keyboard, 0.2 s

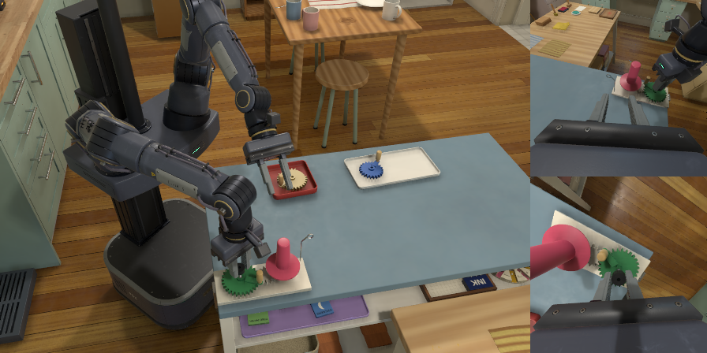R -64 856 631, 0 100 -1, -72 0 -69, 25. L 29 756 789, 28 61 -74, -93 0 -36, 35. Base. Camera 1786, -1 68 74, 100 1 0

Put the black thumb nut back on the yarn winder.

R> d1 f4 s2 x25
